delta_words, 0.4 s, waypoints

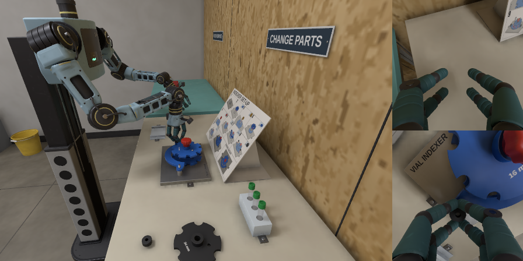R -97 458 850, 0 100 -1, -54 -1 -84, 0, tips 19 -5 130, 19 6 130, -19 7 131, -19 -4 130. L -71 418 1229, 62 76 -18, -27 0 -96, 31, tips 19 24 131, 19 -23 131, -19 -24 131, -19 23 131. Base. Camera 1378, -1 44 90, 100 1 0

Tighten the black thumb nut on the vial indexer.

R away 1 tipaway 0 open 15t500489501i500509501m500508500r500489502 L right 0 open 1t500499500i500500500m500500500r500500500 B500500500
